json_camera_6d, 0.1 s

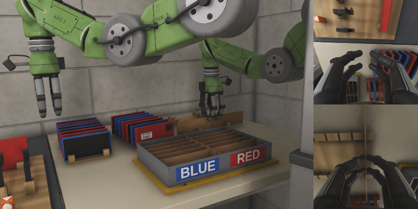R 210 43 1044, 5 98 20, 44 16 -88, 0, tips 18 -7 147, 18 9 147, -18 9 147, -18 -8 147. L -278 15 712, 5 98 20, -43 -16 89, 16, tips 18 16 147, 18 -16 146, -18 -16 146, -18 16 146. Base. Camera 317, -4 -98 -20
{"right": {"position": [0.210, 0.043, 1.044], "rotation": [0.897, -0.130, 0.422, 0.439, 0.159, -0.884], "gripper": 0.000, "thumb": [0.018, -0.007, 0.147], "index": [0.018, 0.009, 0.147], "middle": [-0.018, 0.009, 0.147], "ring": [-0.018, -0.008, 0.147]}, "left": {"position": [-0.278, 0.015, 0.712], "rotation": [-0.903, 0.125, -0.412, -0.428, -0.157, 0.890], "gripper": 0.016, "thumb": [0.018, 0.016, 0.147], "index": [0.018, -0.016, 0.146], "middle": [-0.018, -0.016, 0.146], "ring": [-0.018, 0.016, 0.146]}, "base": [0.000, 0.000, 0.000]}

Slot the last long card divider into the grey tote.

{"right": {"position": [0.210, 0.039, 1.043], "rotation": [0.897, -0.130, 0.422, 0.439, 0.158, -0.884], "gripper": 0.000, "thumb": [0.018, 0.012, 0.136], "index": [0.018, -0.020, 0.130], "middle": [-0.018, -0.020, 0.130], "ring": [-0.018, 0.021, 0.130]}, "left": {"position": [-0.278, 0.015, 0.713], "rotation": [-0.903, 0.125, -0.412, -0.428, -0.156, 0.890], "gripper": 0.016, "thumb": [0.018, 0.015, 0.146], "index": [0.018, -0.015, 0.147], "middle": [-0.018, -0.015, 0.147], "ring": [-0.018, 0.015, 0.147]}, "base": [0.000, 0.000, 0.000]}
